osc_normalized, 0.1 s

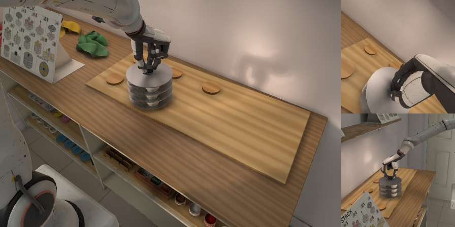R 643 137 1014, 0 0 -100, 100 3 0, 22, tips 21 44 176, 34 87 178, 9 89 178, -14 60 79, -31 60 72. Base. Camera 55 -348 1514, 60 39 -70, 55 -83 1

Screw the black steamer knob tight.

[-0.003, -0.004, 0.000, -0.001, -0.001, -0.131, 0.89, 0.000, 0.000, 0.000, 0.000, 0.000, 0.000, 0.000, 0.000, 0.000, 0.000, 0.000, 0.000, 0.000, 0.000, 0.000, 0.000, 0.000, 0.000]
